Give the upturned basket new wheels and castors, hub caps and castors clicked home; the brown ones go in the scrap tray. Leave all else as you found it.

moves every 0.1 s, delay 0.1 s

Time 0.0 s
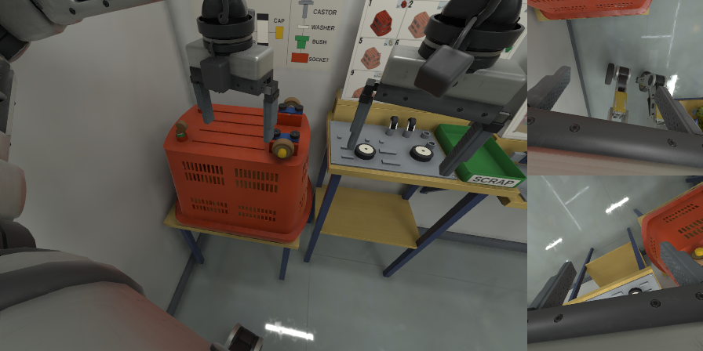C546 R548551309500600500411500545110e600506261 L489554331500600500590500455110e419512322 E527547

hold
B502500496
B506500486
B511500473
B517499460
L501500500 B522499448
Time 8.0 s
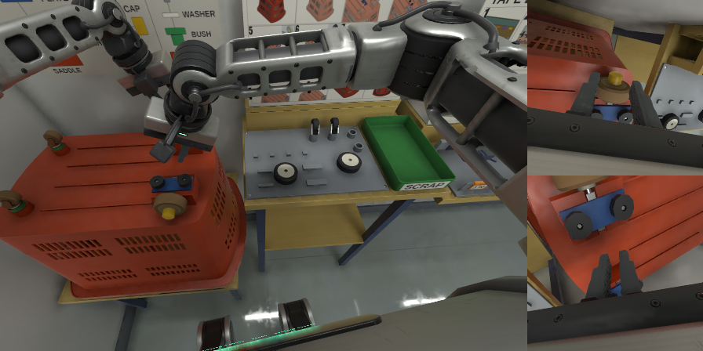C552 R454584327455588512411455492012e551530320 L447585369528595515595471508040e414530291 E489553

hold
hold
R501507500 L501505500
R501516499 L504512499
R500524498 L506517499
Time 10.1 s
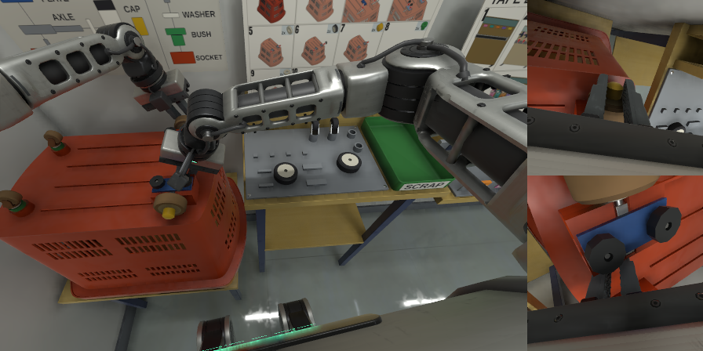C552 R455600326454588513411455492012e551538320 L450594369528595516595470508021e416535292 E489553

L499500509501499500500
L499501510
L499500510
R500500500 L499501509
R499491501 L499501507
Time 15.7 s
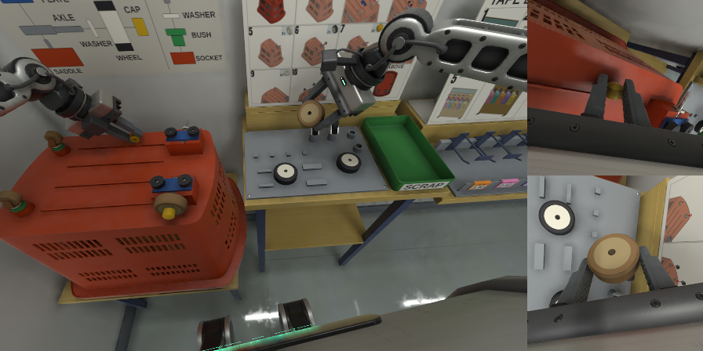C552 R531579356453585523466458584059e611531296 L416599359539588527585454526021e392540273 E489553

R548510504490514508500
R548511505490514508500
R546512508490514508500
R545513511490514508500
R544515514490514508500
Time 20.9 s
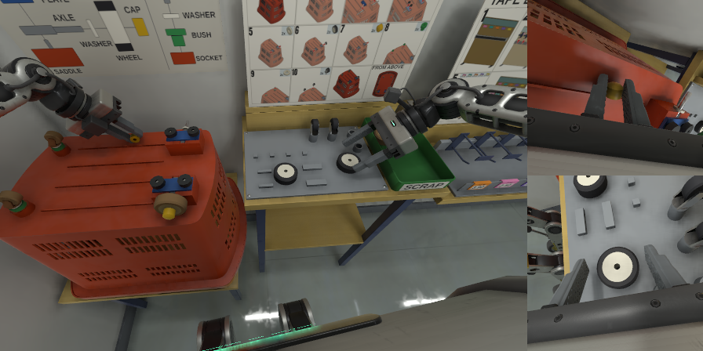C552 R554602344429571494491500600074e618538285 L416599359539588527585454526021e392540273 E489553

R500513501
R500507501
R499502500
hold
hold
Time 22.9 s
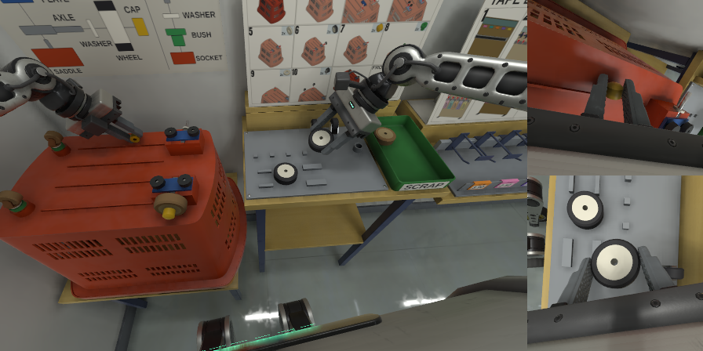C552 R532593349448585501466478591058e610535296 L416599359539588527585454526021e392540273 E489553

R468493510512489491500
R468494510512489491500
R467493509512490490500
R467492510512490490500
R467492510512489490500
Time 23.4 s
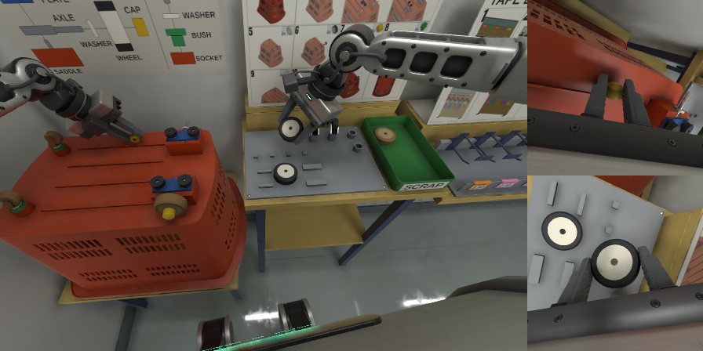C552 R514589354463592512443467575058e597532308 L416599359539588527585454526021e392540273 E489553

R468493510512489490500
R467492510513489490500
R466492510513489490500
R465492511512489491500e461489512
R465493512512490491500e459487510
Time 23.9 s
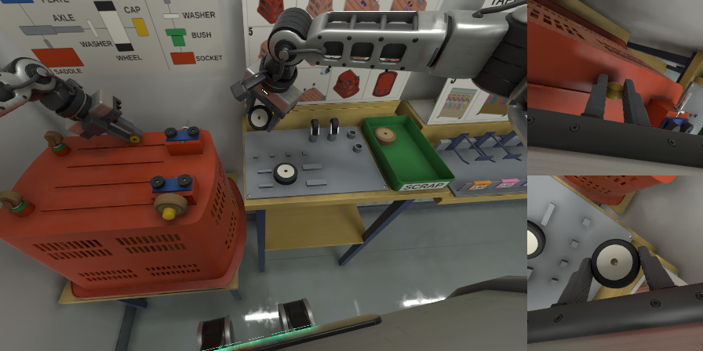C552 R496585359477593528423465553058e578527317 L416599359539588527585454526021e392540273 E489553

R466495513512490490500e460492507
R466497514513489490500e458495505
R466499515513489491500
R466501516512489491500
R466504516512489490500
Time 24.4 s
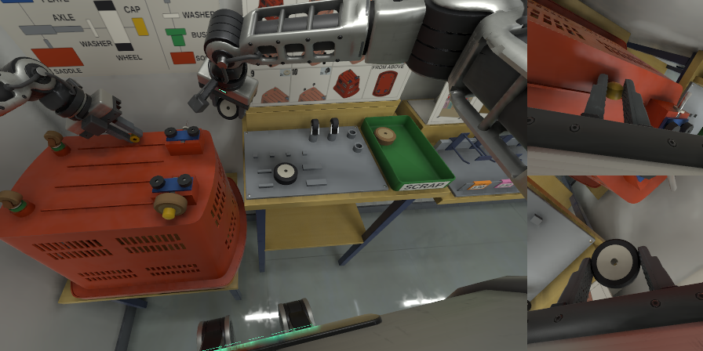C552 R477583367486588546408471528058e555523321 L416599359539588527585454526021e392540273 E489553

R467507515512489490500
R467509512513489491500
R467510508513489491500
R468512503512489491500
R471512500510490491500
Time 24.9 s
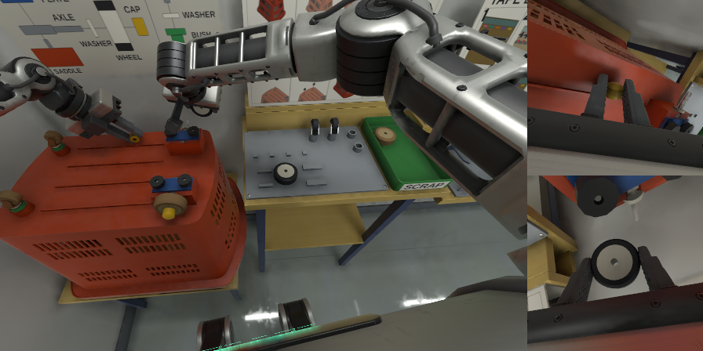C552 R459586373490577563401486502058e532526317 L416599359539588527585454526021e392540273 E489553

R478510500508493493500
R486507500505496496500
R494503500502498499500
hold
R500501500
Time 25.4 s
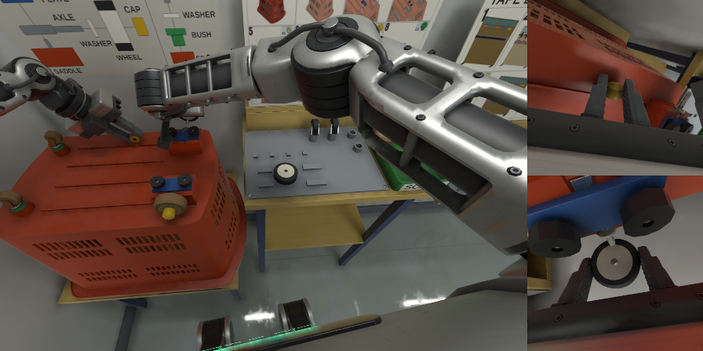C552 R450590373490571570401494492058e521530312 L416599359539588527585454526021e392540273 E489553

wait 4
R500502501
hold
hold
hold
R498506499
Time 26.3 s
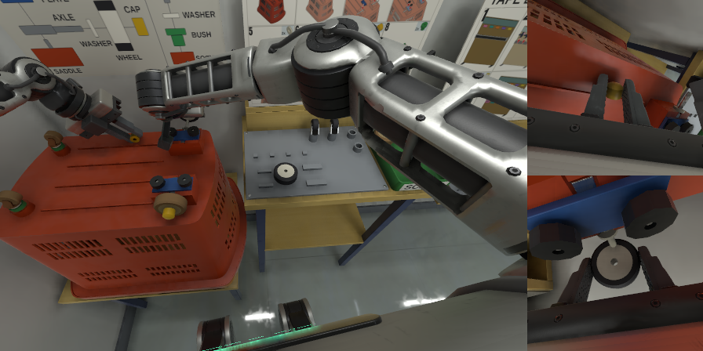C552 R450590373490571570401494492058e521530312 L416599359539588527585454526021e392540273 E489553

R497512498
R497512498
R498508499
R499504498
R500502497
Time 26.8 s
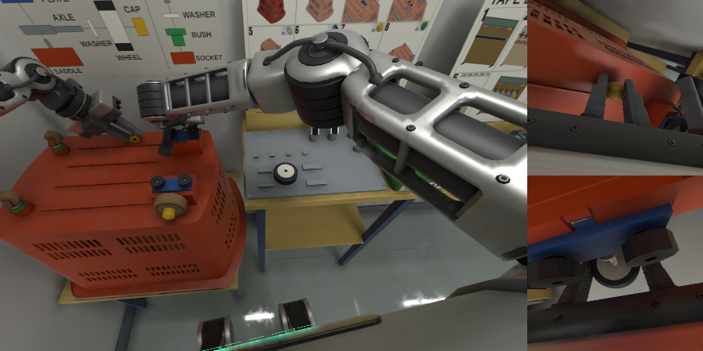C552 R449595372490571570401494492058e519533311 L416599359539588527585454526021e392540273 E489553

R501500495
R501500495
R500501497
R500501499
hold
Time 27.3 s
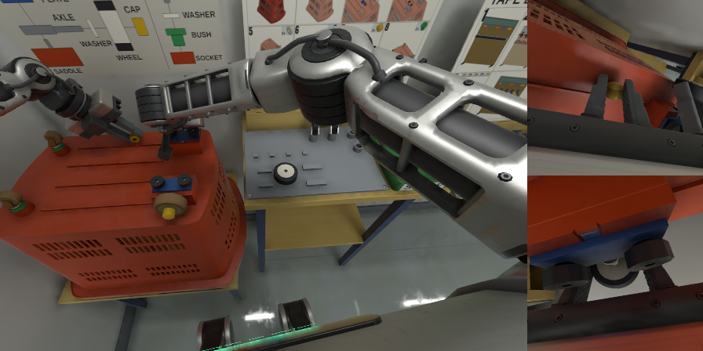C552 R450595370490571570401494492058e520532312 L416599359539588527585454526021e392540273 E489553

hold
R500500496
R500500492
R500500494
hold
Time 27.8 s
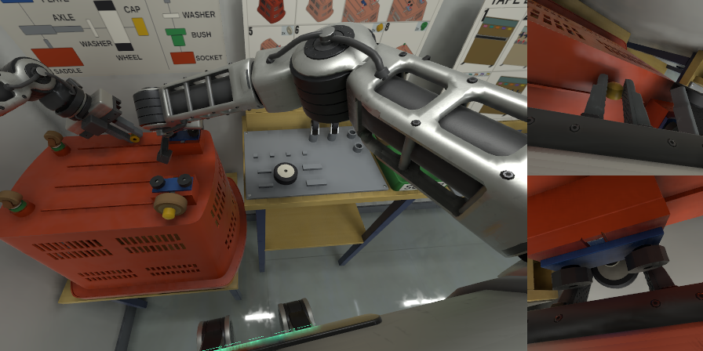C552 R450595367490571570401494492058e521531312 L416599359539588527585454526021e392540273 E489553

hold
R500501500500500500510
R500501500500500500508
R500499501 L500504500
R500492501 L500498500
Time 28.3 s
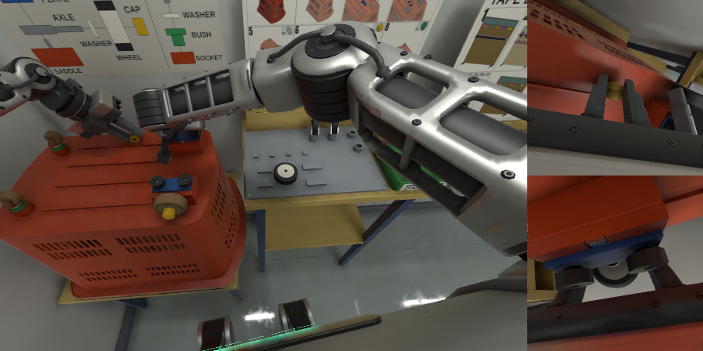C552 R450595367490571570401494492066e521531312 L416599359539588527585454526021e392540273 E489553

R500483500 L502492502499501501500
R501473496498499501500 L511487511499503503500
R503467492496499503500 L521487521499506505500
R504476485492498507500 L528492527499508507500
R503487478488497510500 L532495528499509507500
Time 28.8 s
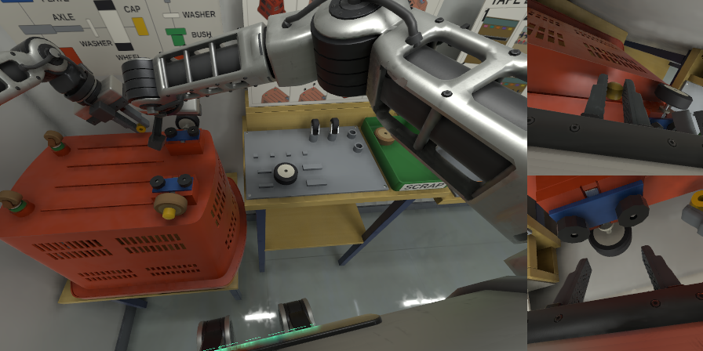C552 R451582364487573567401490491066e525524314 L422594365536590523589459521021e397538279 E489553

R502495475486497510500 L534498521499509507500
R502498474486497510500 L533499513499508507500
R502502473486497511500 L524500506500506505500
R503503473486497511500 L515500503500503503500
R502505475487496510500 L507500501500501501500
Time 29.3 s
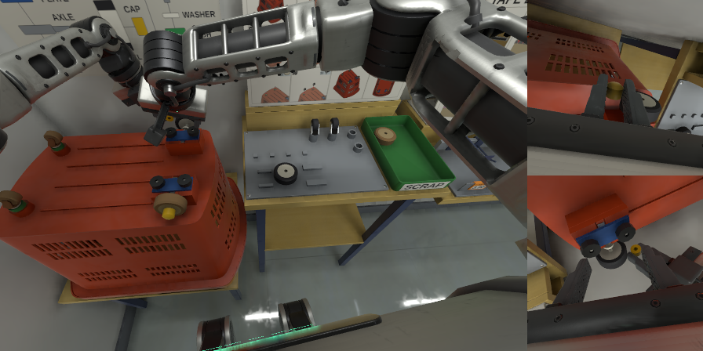C552 R452580350467583545406468490066e540522319 L438594373528594517595470508021e417535292 E489553

R502506478488497509500
R502506484491498506500
R501504490495499504500
R500502496498499502500
hold
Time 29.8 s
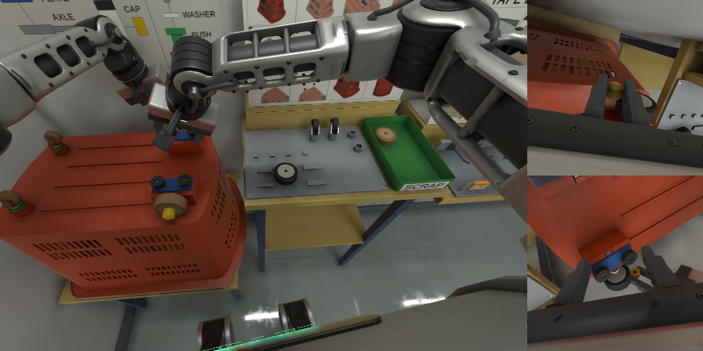C552 R453583341455584530411455493066e549526320 L439593373528595517595471508021e418535292 E489553

hold
hold
R500509500500500500460 L509501500
R500518501500500500460 L518502501
R500526502500500500460 L521502502
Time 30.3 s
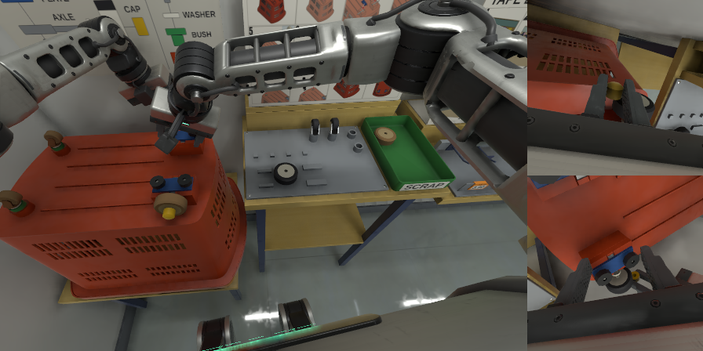C552 R453586341455584529411455492048e549528320 L442594373528595516595470508021e419535293 E489553

R500529503500500500480 L519502501
R500525502 L514501501
R500517502 L509501500500501500500
R501510501 L504500496
R500506501 L502500491
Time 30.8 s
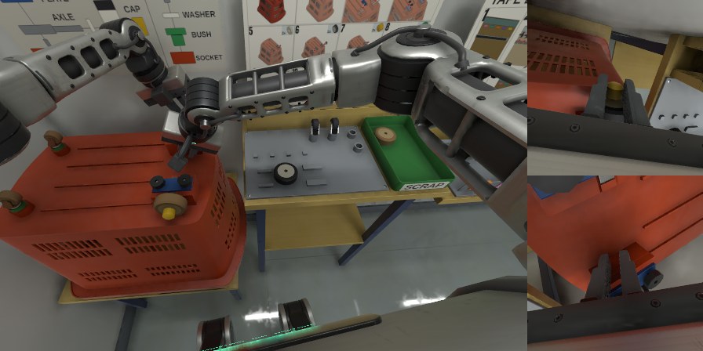C552 R453598342455585529411455492013e548535320 L450594374528595516595471507021e422535294 E489553

R500507500 L500500490e483495493
R500509499 L500500492e487495494
R500507500 L500500495
hold
hold
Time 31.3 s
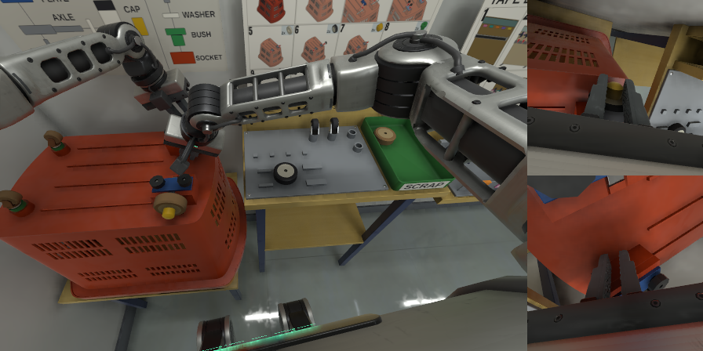C552 R453599343455584530411455492013e548536320 L450594370528595516595471507021e416534292 E489553

hold
hold
hold
L500501501
L500501502
hold
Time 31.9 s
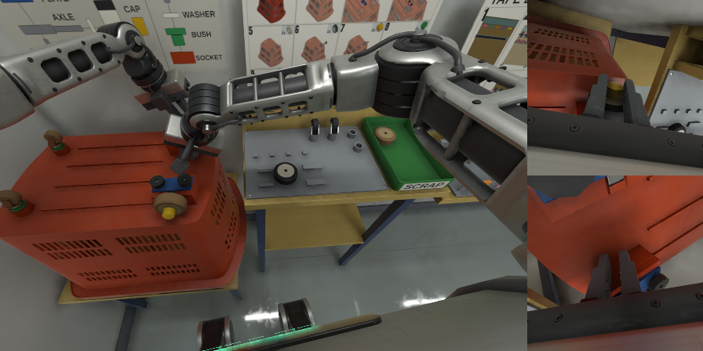C552 R453599343455584530411455492013e548536320 L450594370528595516595471507021e416534292 E489553

hold
hold
L500501497
L500501493
L500501492
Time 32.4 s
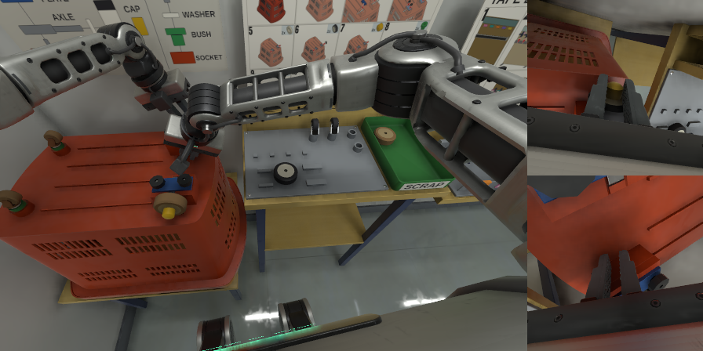C552 R453599343455584529411455492013e548536320 L450594369528595517595471507021e416534292 E489553

L501501490
L501501488
R501507502 L501502489
L502502491
L502502493
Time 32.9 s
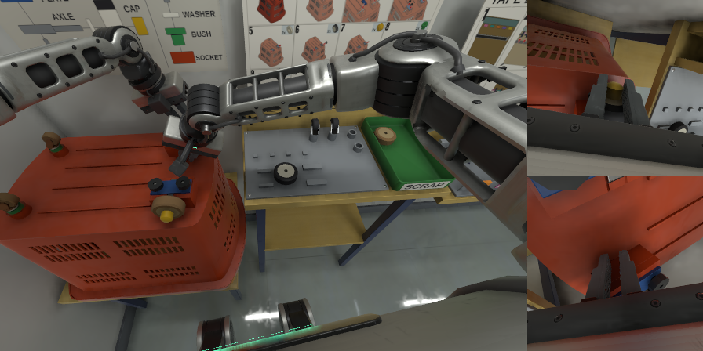C552 R453599341454585528411455492012e548536320 L450594367528594519595471507021e411533289 E489553

L501502499
L501502505
L500501509
L499501509
L500501506
